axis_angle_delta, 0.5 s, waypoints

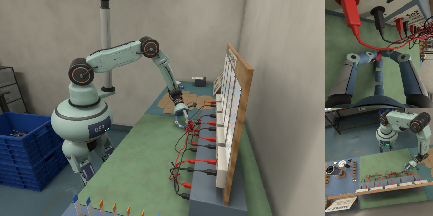R 432 320 17, 61 -53 -59, -35 -85 40, 12, tips 0 -13 145, 14 8 147, -12 8 145. Base. Camera 860 -543 556, -52 75 -40, 82 57 -1

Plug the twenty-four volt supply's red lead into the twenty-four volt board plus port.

position: -0.1 0.0 0.3; rotation: -0.11 0.95 -0.28 0.2; gripper: 0.0; thumb: 0.0 0.4 -0.2; index: -1.1 -0.5 -0.6; middle: 0.7 -0.5 -0.3
